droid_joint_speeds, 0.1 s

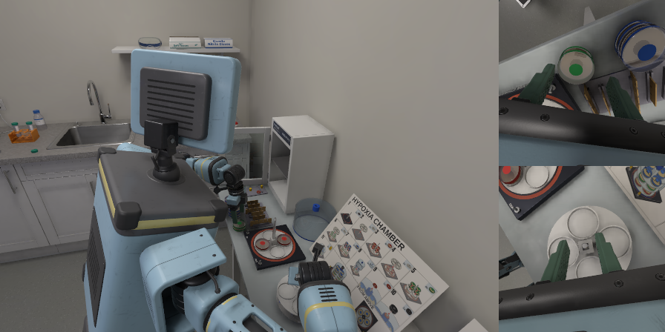R joints 106 79 -103 136 -107 45 12, 394 -239 115, 36 45 -81, 76 -65 -2, 37. L joints 77 49 -67 122 70 -93 16, 406 197 67, 6 -8 -100, 78 62 0, 74. Torso joints 467. Base. Camera -72 -628 850, 47 74 -49, 85 -53 2

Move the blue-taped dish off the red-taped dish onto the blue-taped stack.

[0.00, 0.00, 0.00, 0.00, 0.00, 0.00, 0.00, 0.66, 0.05, 0.41, 0.18, -0.21, 0.30, 0.06, -0.76, 0.33, 0.000, 0.000, 0.000, 0.00]
